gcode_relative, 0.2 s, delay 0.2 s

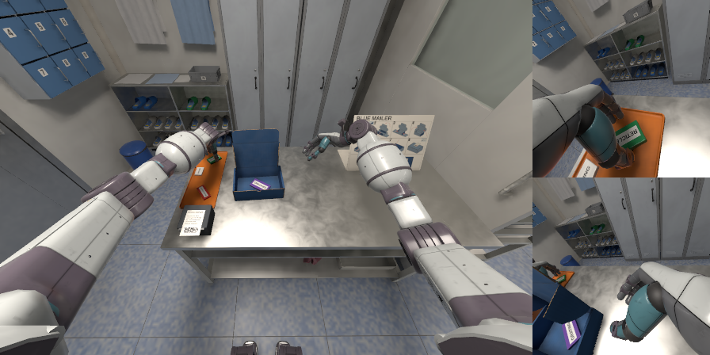R 800 -210 961, -25 69 -67, 96 8 -27, 46, tips 21 24 153, 30 91 155, 6 91 154. L 932 318 841, 4 -5 -100, -75 -67 0, 67, tips 21 -14 153, 30 -102 154, 6 -102 155. Base. Head 0 48. Camera 127 0 1532, 67 0 -74, 0 -100 0

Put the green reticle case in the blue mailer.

T1 G91 G1 X0.0 Y0.0 Z0.0 A0.0 B0.0 C0.0 S46.5
T2 G91 G1 X-0.8 Y-0.1 Z-4.7 A0.0 B0.0 C0.0 S67.6
